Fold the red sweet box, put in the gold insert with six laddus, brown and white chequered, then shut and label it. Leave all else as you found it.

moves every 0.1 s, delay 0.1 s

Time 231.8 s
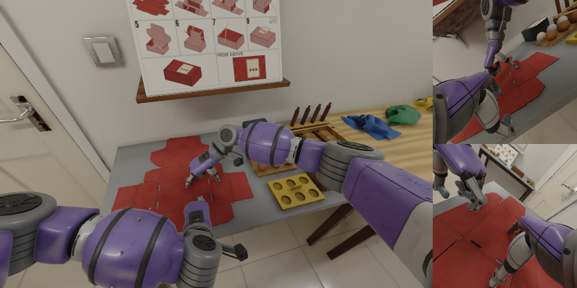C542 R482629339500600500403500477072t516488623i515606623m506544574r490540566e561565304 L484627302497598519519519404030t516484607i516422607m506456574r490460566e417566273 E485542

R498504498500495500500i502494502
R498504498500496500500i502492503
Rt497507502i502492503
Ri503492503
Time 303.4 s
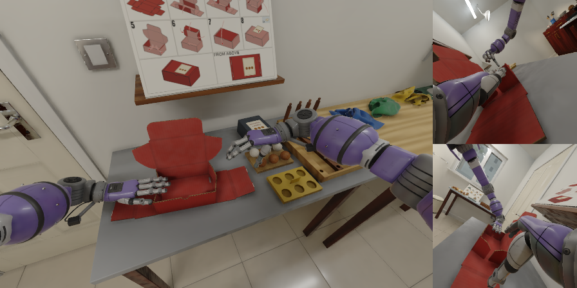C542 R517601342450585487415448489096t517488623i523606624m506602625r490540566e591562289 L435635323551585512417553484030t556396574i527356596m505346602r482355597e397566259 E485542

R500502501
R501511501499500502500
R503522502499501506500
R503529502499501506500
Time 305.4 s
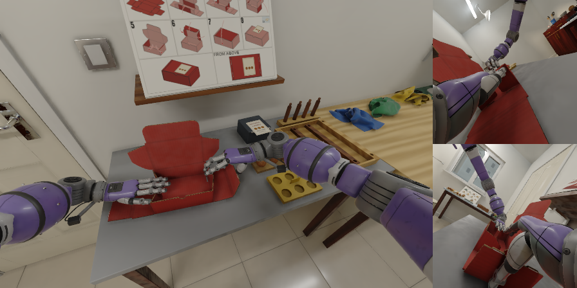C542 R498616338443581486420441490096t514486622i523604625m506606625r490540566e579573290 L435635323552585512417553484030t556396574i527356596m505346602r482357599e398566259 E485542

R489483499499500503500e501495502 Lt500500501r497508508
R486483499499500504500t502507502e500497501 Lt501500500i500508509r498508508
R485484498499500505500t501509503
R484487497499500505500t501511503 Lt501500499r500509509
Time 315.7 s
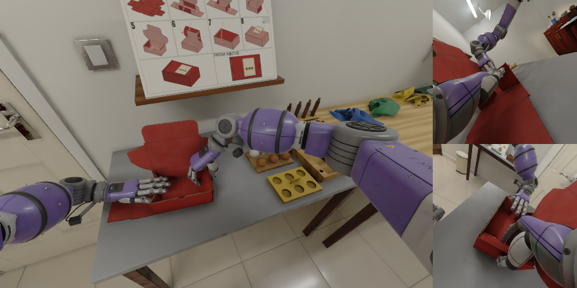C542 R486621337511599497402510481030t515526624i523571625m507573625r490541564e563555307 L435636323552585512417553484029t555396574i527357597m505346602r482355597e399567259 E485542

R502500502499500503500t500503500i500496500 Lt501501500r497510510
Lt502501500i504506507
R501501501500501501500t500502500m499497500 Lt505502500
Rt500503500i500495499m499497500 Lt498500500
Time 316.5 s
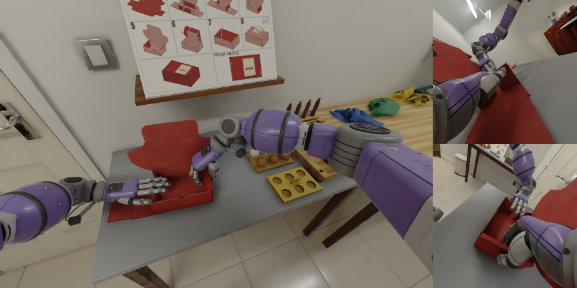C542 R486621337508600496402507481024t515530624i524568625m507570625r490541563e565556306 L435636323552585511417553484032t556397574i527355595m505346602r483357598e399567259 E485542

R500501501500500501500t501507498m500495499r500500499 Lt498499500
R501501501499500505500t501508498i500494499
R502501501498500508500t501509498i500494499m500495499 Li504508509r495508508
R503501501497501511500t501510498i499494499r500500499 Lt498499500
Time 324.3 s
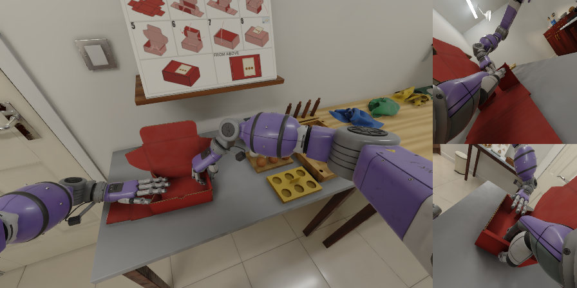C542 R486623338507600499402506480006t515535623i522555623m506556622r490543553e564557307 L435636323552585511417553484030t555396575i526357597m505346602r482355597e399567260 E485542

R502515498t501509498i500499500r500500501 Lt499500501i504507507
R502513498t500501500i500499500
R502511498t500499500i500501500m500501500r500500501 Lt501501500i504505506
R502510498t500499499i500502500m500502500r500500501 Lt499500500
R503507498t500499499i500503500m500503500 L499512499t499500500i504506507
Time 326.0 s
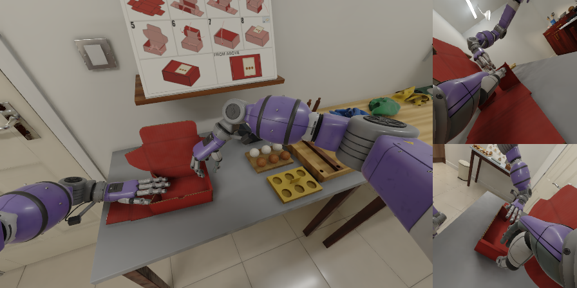C542 R488609337506600495403505478029t515525624i524568625m506569625r490540566e567552307 L435636323552585511417553484029t556396575i527358597m505346602r483355597e399567260 E485542

R500502501
Lt498499500r495509510
hold
Lr495510510
Lt499500500r495513513
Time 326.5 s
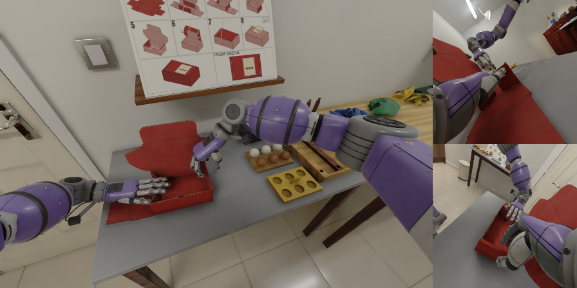C542 R488610337506600495403505478029t515525624i524568625m506569625r490540566e567552307 L435636323552585511417553484029t556396575i527358598m505346602r483353595e399567259 E485542

Ri500501500
Rt500497501i500504501m500501501r500500501 Lr494510509
Rt500488502i500515503m500509502r500498510 Lt498499500r494510509
Rt500475501i499524501m499522502r499505533 Lr494510509
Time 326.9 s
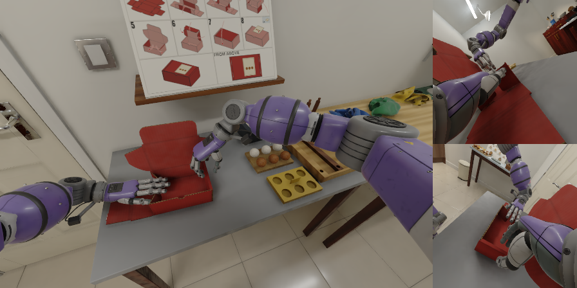C542 R488610337506600495403505478030t515524624i524570625m506569625r490540566e567552307 L435636323552585512417553484030t556396575i527358598m505346602r483355598e399567259 E485542

Rt500469499i497530498m499527501r497537552 Li503506507
Rt500475497m498527498r499563543 Lt499500500r494510510
R499501501i498512497m499517498r499552522 Li503506507r494508509
Rr498533502 Lr495509509
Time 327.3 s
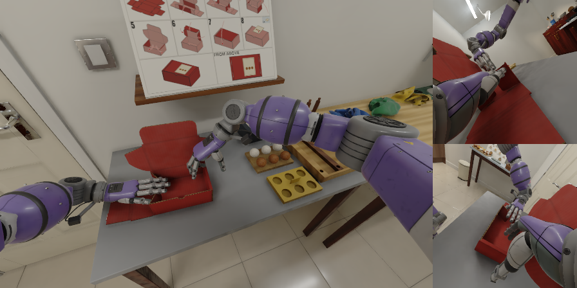C542 R488610337506600495403505478091t515493624i521602626m505598627r489572620e567552307 L435636323552585511417553484030t555396574i527356596m505346602r482356598e399567260 E485542

Ri500502499r499514498
R500502501 Lt498499500i503507508
R499515501502501501500 Lt497499500
R499532501506501503500 Lt498499500
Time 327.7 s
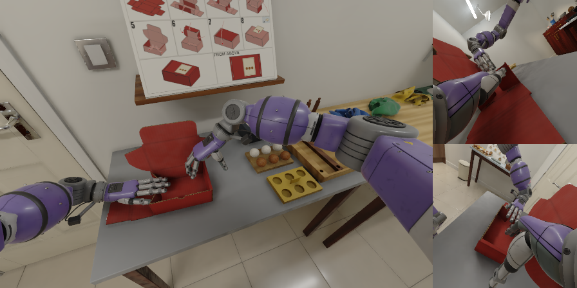C542 R488610337506600495403505478096t515488623i521602625m504606626r487606621e567553306 L435636323552585511417553484031t556396575i527355595m505346602r482356598e399567260 E485542

R499543501 Li503509509
R500543502502500501500 Lr494509509
R500538501
R500527501
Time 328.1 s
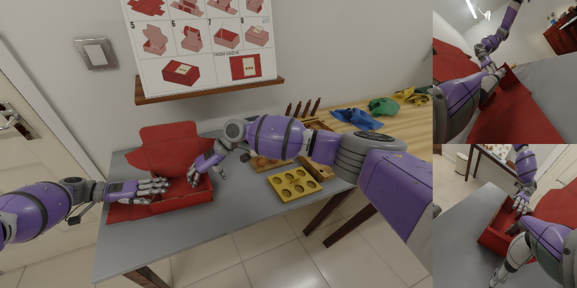C542 R488626337503600500402503479096t515488623i521602625m504606626r487607621e567560304 L435636323552585511417553484030t555396575i526357597m505346602r482355598e399567259 E485542

R502524499 Lr495509509
R502523499m498500502 Lt499499499i504506507
R502519499i500505498
R502517499i500506498m497501503 L500513500t500499499
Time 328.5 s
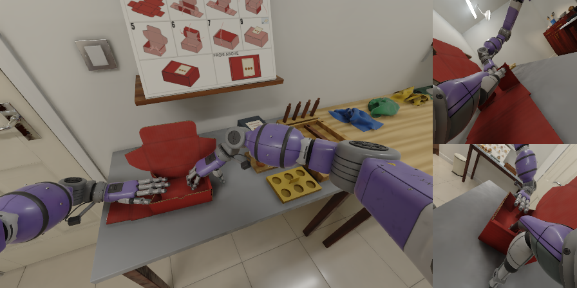C542 R487629339497600501402497479096t515488623i521602625m506606623r487607621e566564303 L435636323552585511417553484030t555396575i526356596m505346602r481355597e399567260 E485542

R502516499i501507498m497501504 Li504507508r496509509
R502515499i501507497 Li504509509
Rm496502504 Lt499499499
Ri500501500 Lt500499499
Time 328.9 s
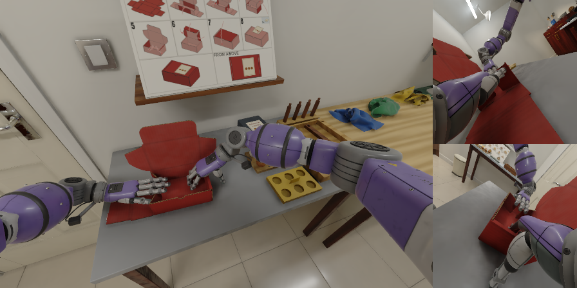C542 R487629338497600501402497479096t515488623i521606624m505605624r487607621e567564303 L435636323552585511417553484030t555396575i527355595m505346602r482355597e399567260 E485542

Ri500501500
Lt501500499r497509509
Ri500499500m496503503
R501516500 L499510499i505507508
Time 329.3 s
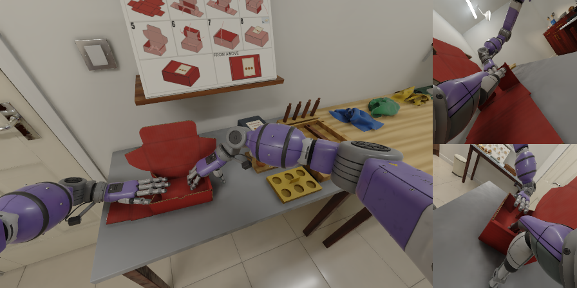C542 R487629338496600501402497479096t515488623i521606624m505605625r487607621e567564303 L435636323552585511417553484030t555396575i526357597m505346602r482355597e399567260 E485542

L499507499
R501516499i500503499m495503502 L500501500t500499498
R501515499m495504502 L499495500i504507508
L487491496i503506506
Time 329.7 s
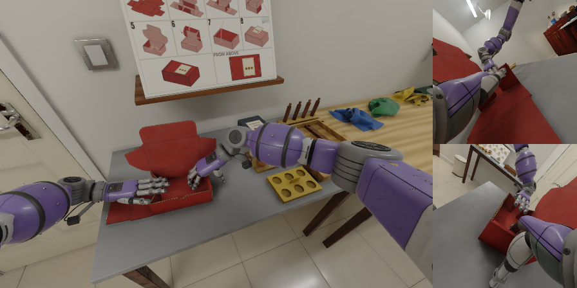C542 R487629338496600501402497479096t515488623i521602625m505605626r487607621e567564303 L435635323551585511416552483030t556397575i528357598m505346602r482358601e397566259 E485542

Rm495504501 L472487491498497503500i502503502r498505504
Rm495504501 L463483489498496504500t500500501i501503502
L463480490498497506500i500498497r502493494
Rm495504500 L469479494497497509500i497493492r503491491
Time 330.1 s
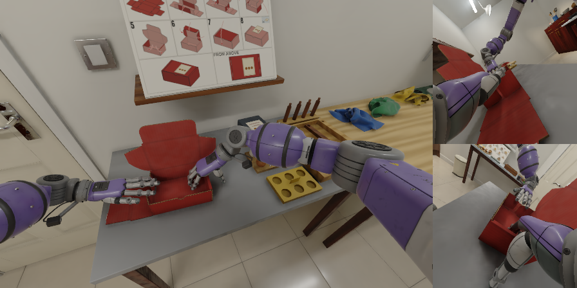C542 R487628338497600501402497478096t515488623i521604625m504606626r487607621e567563303 L425629319547588511415548479025t556395573i530365606m505346602r479365607e389559253 E485542

Rm495505500 L477480499496497512500i497491490r503492492
L482481501496498514500
L484482502496498514500
L489489502497499509500
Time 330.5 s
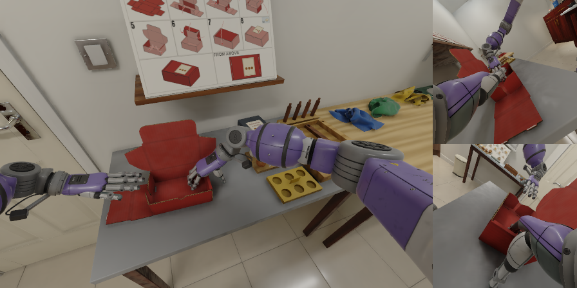C542 R487629338497600501402497478096t515488623i521604625m504606625r487607621e567563303 L414619318531595508409532474028t556396574i526360601m505346602r482355598e382548248 E485542

hold
R500515500
L499502502500500500500
hold
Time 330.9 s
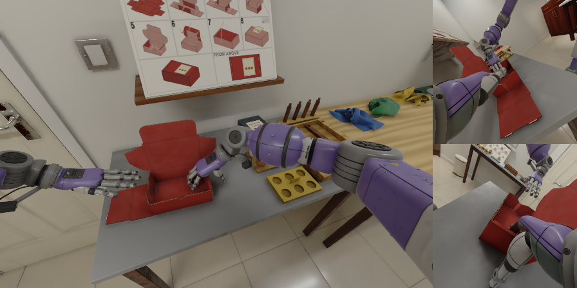C542 R487629338497600501402497478096t515488623i521604625m504606625r487607621e567563303 L411616318523597507407523472028t556396574i526359601m505346602r482355597e380543247 E485542

hold
Lt507505503i499500500m500504504
Lt521527517i495510510m499531520r501516513
Rm495505500 Lt517557535i491524518m499583516r503562522
Lt488582545i491530519m501601476r506596494
Lt443590533i494523512m503573454r506581458
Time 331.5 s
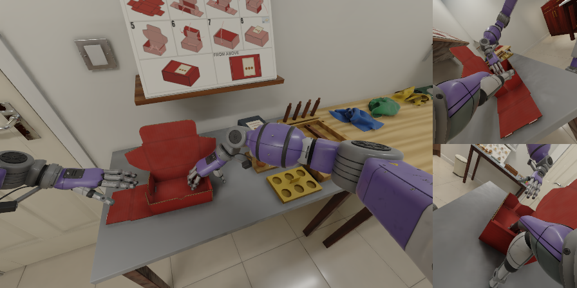C542 R487629338497600501402497478096t515488623i521604625m504606625r487607621e567563303 L411616318522597507407523472028t575421591i521371612m503384624r483378614e380543247 E485542

Rm495505501 Lt448561516r502542452
Lt462534500r500510473
Lm500501494r501501490
Lt493500500i500502501m500500496r501500495
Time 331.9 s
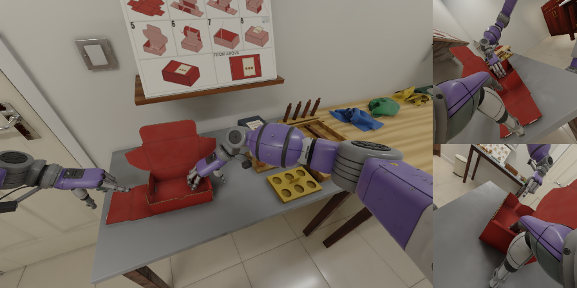C542 R487629338497600501402498478096t515488623i521604625m504606624r487607621e567563303 L411616318523597507407523472066t522507625i515395624m506457578r489460572e380543247 E485542

Rm495505502 L499503503500500501500t497491500i500507501
L498506505t498486500i500512501
L497507506500500502500t499488498i500513498r500500499
L497507507501500502500t500490493i500512492
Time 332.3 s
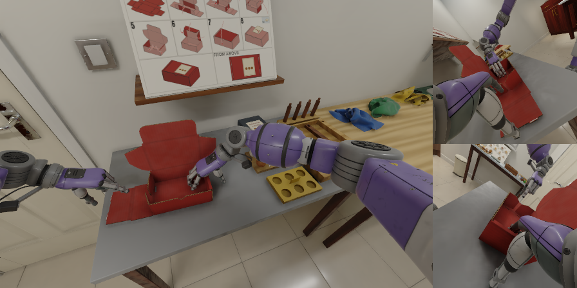C542 R487629338497600501402497478096t515488623i521604625m504606625r487607621e567563303 L411617318522597507407523472056t515501624i515403625m506457575r490460567e381544248 E485542

L497506507501500502500t500489486i500512484
L497506506t501490486i501509487
Rm495506501 L497506506501500501500t500493498i500506498m500500499r500500499
L496507507501500502500t500500498i500499499m500499500r499500500
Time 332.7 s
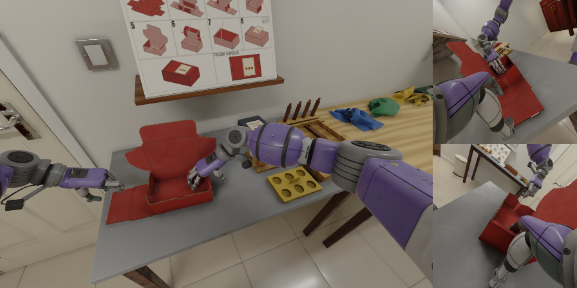C542 R487629338497600501402497478096t515488623i521604625m504606625r487607621e567563303 L410619320519598508406520473033t516487612i516421611m506457574r490460566e382545250 E485542

L497507507501500502500t500495495i500503498
L497507506501500502500t501485491i502512494m500500498r500500498
L496507506501500502500t502477490i503521492m500500497r501500497
L497507506501500502500t500503500i500499499m500501500r501500501
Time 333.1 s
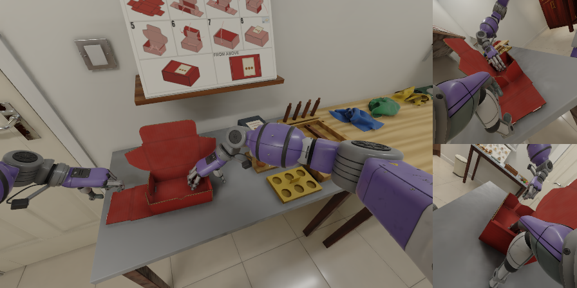C542 R487629338497600501402497478096t515488623i521604625m504606625r487607621e567563303 L409622323516598510405518473023t516479607i516426609m506456574r490460565e383546251 E485542

L497506507t499513503i498489501m500500502r500500502
L497506507501500502500i498486502
Rm495507501 L497506506
L496507506501500502500t500502500
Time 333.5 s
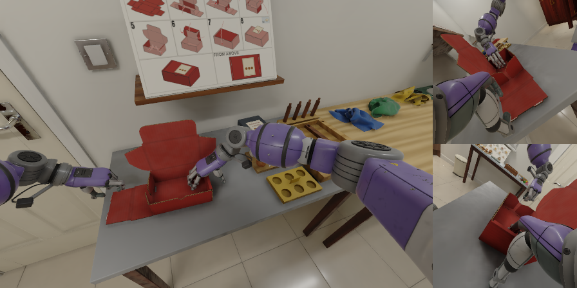C542 R487629338497600501402497478096t515488623i521604625m504606625r487607621e567563303 L407624325513598512405516474028t516483607i516423608m506456574r490460566e385547254 E485542

L496507507501500502500
L497507506501500502500
Rm497501501 L498505504
Rm498498501
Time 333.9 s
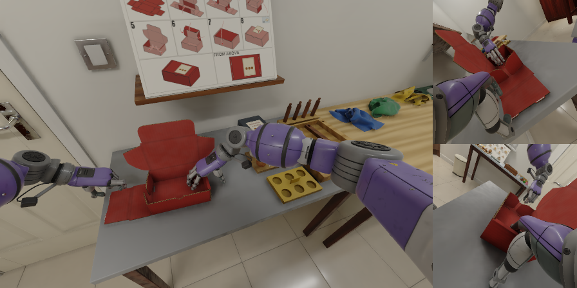C542 R487629338497600501402497479096t515488623i521604625m502613625r487607621e567564303 L406626327511599513404514474029t516484607i516422608m506456574r490460566e386548255 E485542

Rm498497501
Rm498496502
R501514499m499495502
Ri500502499m499494502
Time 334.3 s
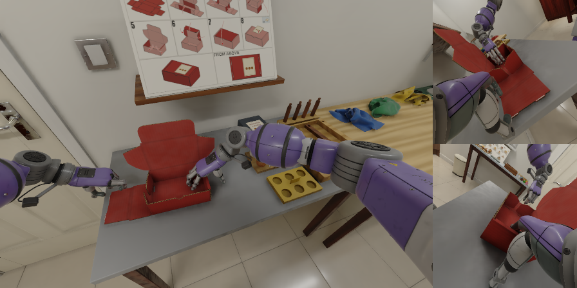C542 R487629338497600501402497479096t515488623i521604625m502612624r487607621e567564303 L406627327510599513404514474029t516484607i516422608m506456574r490460566e387549255 E485542

Rm499492503
R502515499i500503499m500491503
Rm500491504
Ri500504498m500490504 L499501501
Rm500489504
Rm500488504
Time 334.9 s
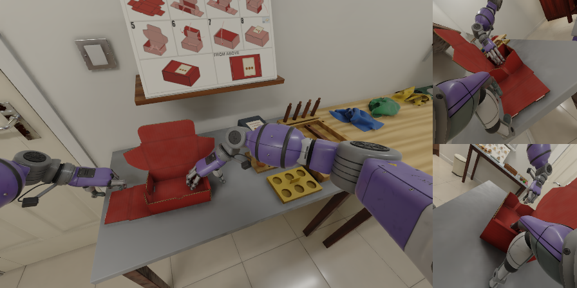C542 R487629338497600501402497479096t515488623i521606624m503612624r487607621e567564303 L406627327510599513404514474029t516484607i516422608m506456574r490460566e387549255 E485542

Ri499503499m500487504
R503515498m500486504
Ri499504498m500485504 L499504501
Ri500501499 L498511502500499500500
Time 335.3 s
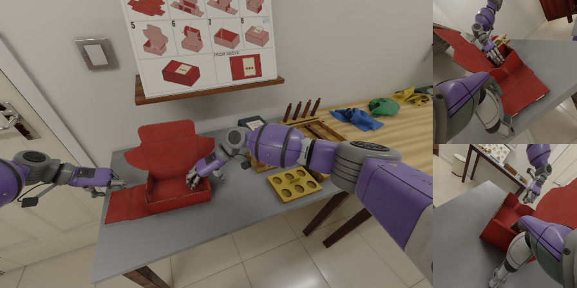C542 R487629338497600501402497479096t515488623i521606624m503611624r487607621e567564303 L406627327510599513404514474029t516484607i516422608m506456574r490460566e387549255 E485542

Ri501499500m500484504 L498515502
Rm500484505 L499513502499499501500
Rm500483505 L500510502499499502500
L500506502
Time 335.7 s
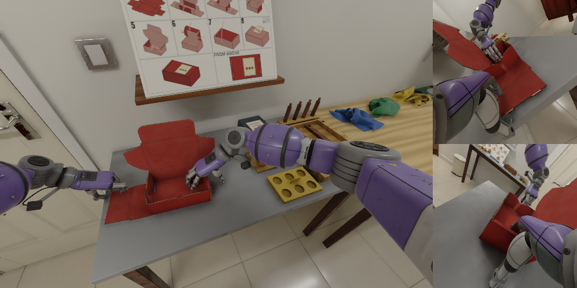C542 R486629338497600501402497479096t515488623i521603625m504609624r487607621e567564303 L406631327510599513405513473029t516484607i516422608m506456574r490460566e389552256 E485542

Ri500504499m500483504 L500504502
Ri500505498 L500503501
Ri500504499m501482504
Ri500502499
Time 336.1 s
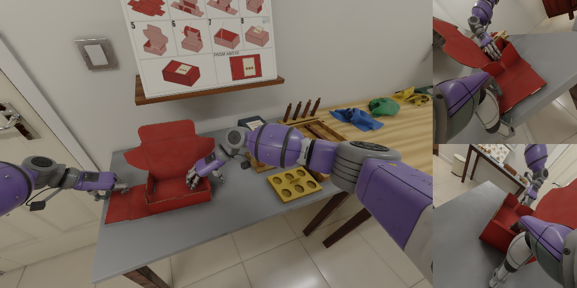C542 R486629338496600501402497479096t515488623i521604625m503609625r487607621e567564303 L405633328508599513405512472029t516484607i516422608m506456574r490460566e389552257 E485542

Rm501481504 Lt500501500
hold
hold
Rm501480503 L502502501501501498500
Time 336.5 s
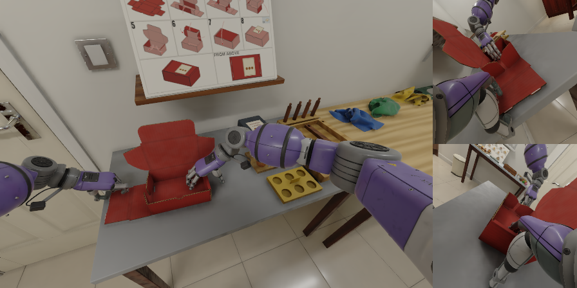C542 R486629338496600501402496479096t515488623i521606624m504609625r487607621e567564303 L406633328508599513405511472029t516484607i516422608m506456574r490460566e389552257 E485542

L504501501
L505501502501500498500
Rm501480503 L506502502
Rm501480503 L505502502
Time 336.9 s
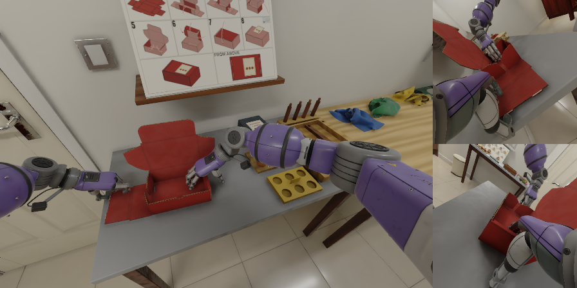C542 R486629338496600501402496479096t515488623i521606624m504608625r487607621e567564303 L407632328510598514405514473030t516484607i516422608m506456574r490460566e389552256 E485542

L505502502
Rm501479503
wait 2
Lt501498499
hold
Rm501479503
hold
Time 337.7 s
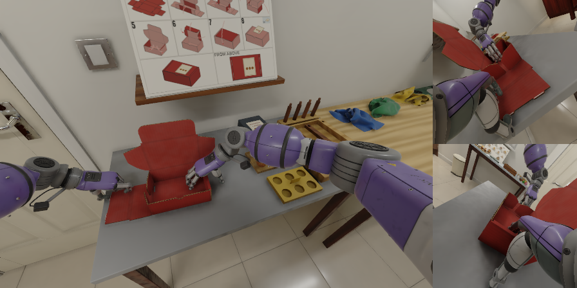C542 R486629338496600501402497479096t515488623i521606624m504607625r487607621e567564303 L408632328510598515405514472030t516485607i516422608m506456574r490460566e389552256 E485542

hold
L505502502
L506501502
L505497502500501497500t500498499
L503492502501501496500
Rm500483504 L504488502501500495500
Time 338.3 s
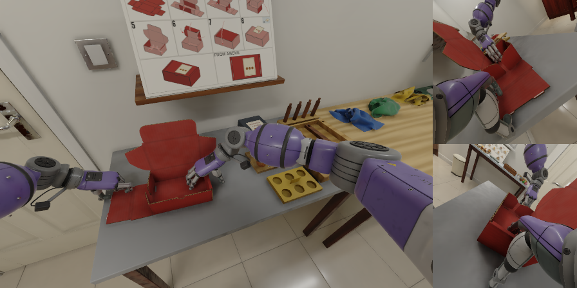C542 R486629338496600501402497479096t515488623i521606624m504604625r487607621e567564303 L409632328512598514405515473030t516484607i516422608m506456574r490460566e389552256 E485542

L505486502501500495500
Rm500485504 L508485503501501495500
L510485504501501495500
Rm500487503 L512486504501501495500
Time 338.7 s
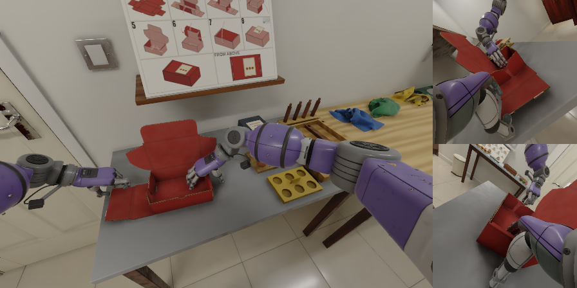C542 R486629338496600501402497479096t515488623i521606624m504602626r487607621e567564303 L410626329518597516406522474030t516484607i516422608m506456574r490460566e387551255 E485542

Rm500488503 L511488504501501495500
Rm500490503 L503489501
R506517499m500491503 L493491499499500500500
Rm500492503 L484505497499500503500
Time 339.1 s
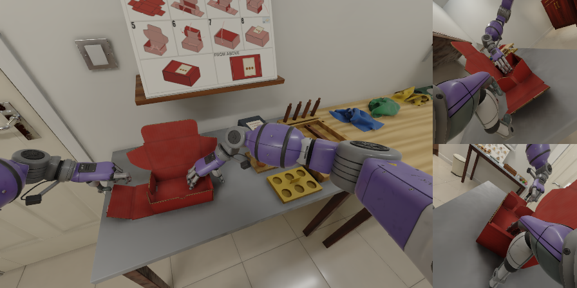C542 R486629338496600501402497479096t515488623i521606624m504601626r487607621e567564303 L413620329523596518407527475029t516483607i516422608m506456574r490460566e386549254 E485542

Rm500493503 L480518496499500504500t500501501
L487516498
Rm499494503 L495507501
R505516498m499495503 Lt500501500
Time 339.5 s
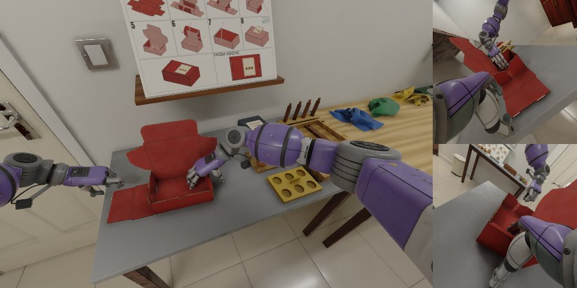C542 R486628338496600501402497479096t515488623i521606624m505602626r487607621e567564303 L406624327519597517406523474029t516483607i516422608m506456574r490460566e387551254 E485542

Rm499496503
L500501501
Rm499497502
L500502501
Rm499498502 L501508502499499503500
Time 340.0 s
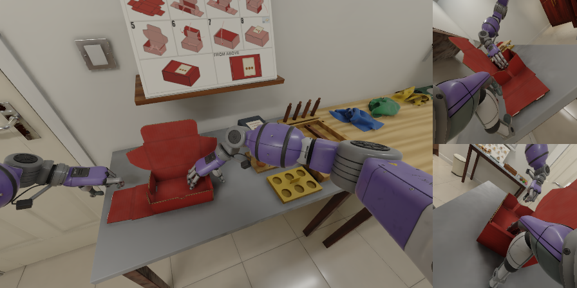C542 R486628338497600501402497479096t515488623i521606624m504603626r487607621e567564303 L406624327519597517406523474030t516484607i516422608m506456574r490460566e386551254 E485542

Rm499498502 L504516503498499506500
Rm499499502 L505519503498499506500
L505518502498499506500
Rm499499502 L502511502499500504500
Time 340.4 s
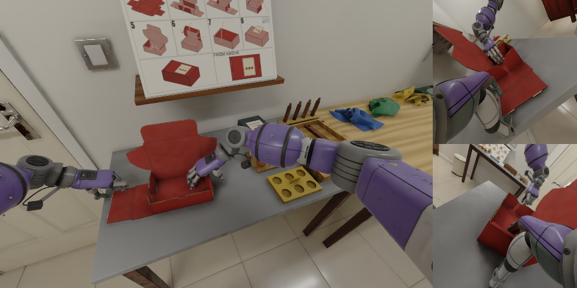C542 R486629338497600501402497479096t515488623i521606624m504604625r487607621e567564303 L407630328511598514405515472030t516484607i516422608m506456574r490460566e387552255 E485542

Rm499500502
L499502501
hold
Rm499500502
Rm499501502 L501502501500500499500
L503503502500500498500
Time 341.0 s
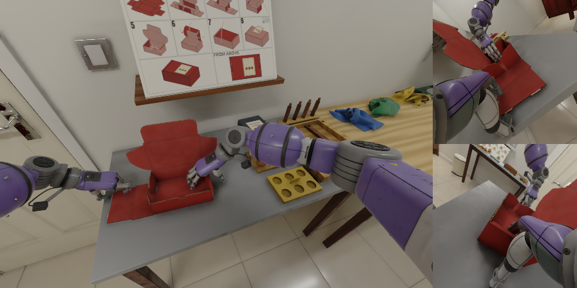C542 R487629338497600501402497479096t515488623i521606624m504605625r487607621e567564303 L408632328509599514405513473030t516484607i516422608m506456574r490460566e388552256 E485542

L504503503
Rm498502503 L505502503
L505502503
L505502502
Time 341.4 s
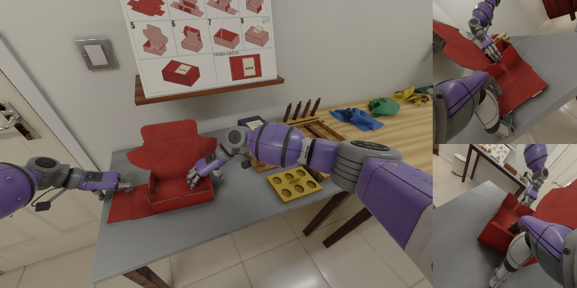C542 R487629338497600501402497479096t515488623i521606624m504605625r487607621e567564303 L409632329510598514405514473030t516484607i516422608m506456574r490460566e389553256 E485542

L504502502
Rm498503501
hold
Rm498504501 Lt500498499
hold
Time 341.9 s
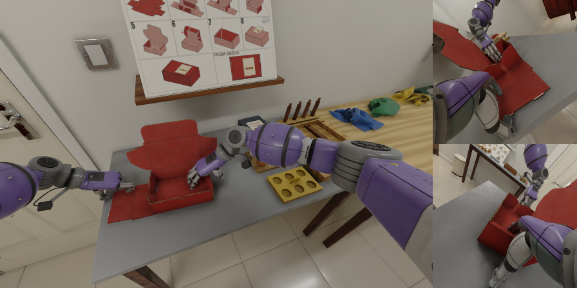C542 R487629338497600501402497479096t515488623i521606624m504605625r487607621e567564303 L410632329510598514405514472031t516485607i516422608m506456574r490460566e389553256 E485542

hold
Rm499504501 L504502503t500497499
L506501503
Rm499505501 L506497503500501497500
L506492503501501495500
L507488503501501495500t500496498
L508486503501501495500
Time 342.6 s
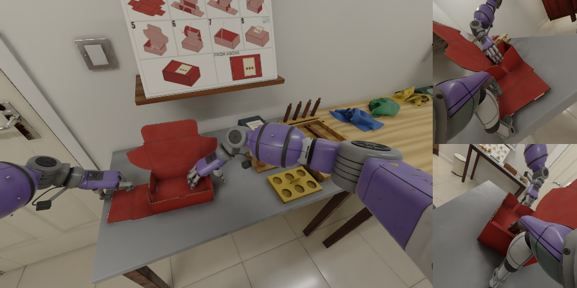C542 R487629338497600501402497479096t515488623i521606624m504605625r487607621e567564303 L410631329513598515405517473032t516486608i516422608m506456574r490460566e389552256 E485542

Rm498506501 L510486504501501495500
L513486504501501495500t500495498
L515488505501501494500
Rm498506501 L514490504501501494500
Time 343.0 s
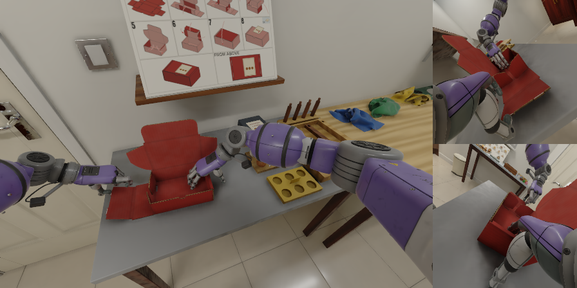C542 R487629339497600501402498479096t515488623i521606624m504605625r487607621e567564303 L412624329518597517406522474031t516485607i516422608m506456574r490460566e387550254 E485542

L505491502500501497500t499496498
Rm498507501 L495494500499501500500
L485507497499500502500
L480519496499499503500
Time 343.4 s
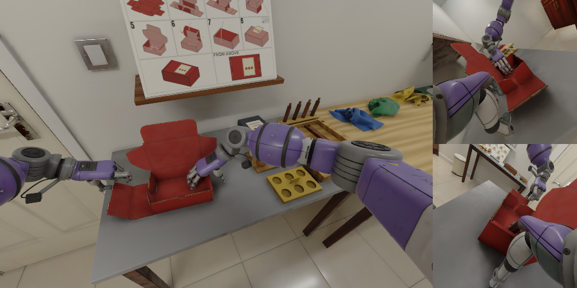C542 R487629338497600501402497479096t515488623i521606624m504607625r487607621e567564303 L412619329521596517407525475026t516481606i516422608m506456574r490460566e385549253 E485542

L486517498t500501500
L494507500t500503501
Rm498503502 Lt500504501
Rm498502502 L499501501
